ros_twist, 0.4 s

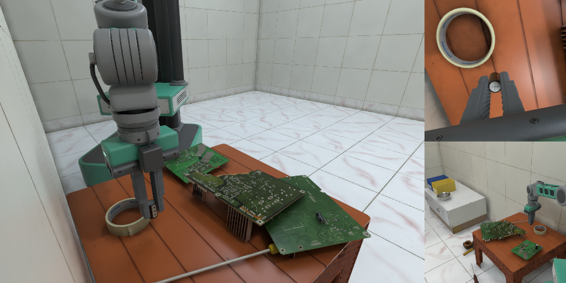R 650 270 409, -1 0 -100, -69 73 0, 16. Camera 962 421 686, -91 -10 -41, -10 99 -2

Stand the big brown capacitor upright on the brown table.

twist: {linear: {x: 0.001, y: -0.001, z: -0.006}, angular: {x: 0.01, y: -0.01, z: 0.02}}
gripper: {position: 0.000}
